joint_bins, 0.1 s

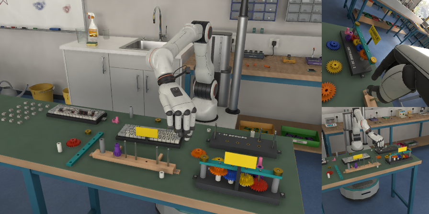R joints 9 15 86 18 70 -87, 681 34 991, 3 5 -100, 71 71 5, 5, tips 22 47 177, 22 86 178, 8 62 105, -14 57 94, -31 55 85. Torso joints 361. Base. Camera 1560 249 1513, -86 -30 -41, -32 95 0

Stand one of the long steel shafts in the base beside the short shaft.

131 135 120 127 129 128 10 128 128 128 128 128 128 128 128 128 128 128 128 128 128 128 128 128 128 128
